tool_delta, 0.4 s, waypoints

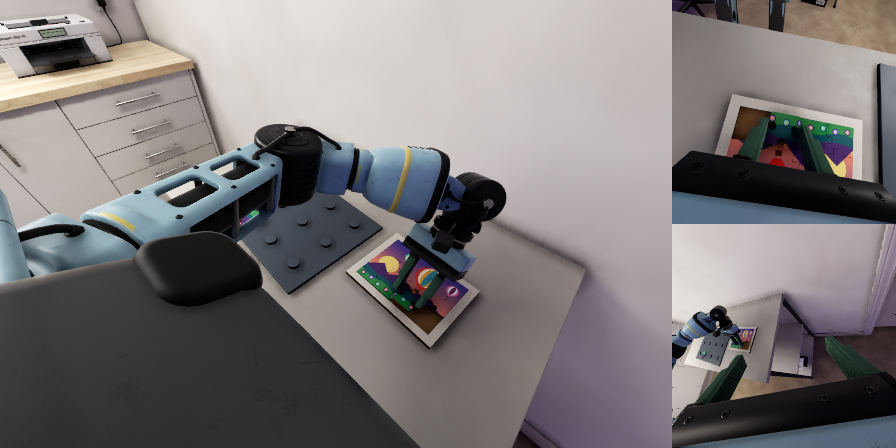R 444 147 -164, 10 63 77, 85 34 -39, 110. L 142 465 283, -42 83 -36, -65 0 76, 43. Base. Head 44 45. Camera 503, 0 71 71, 100 0 0

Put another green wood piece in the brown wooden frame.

L497500507500500500490 B500500500
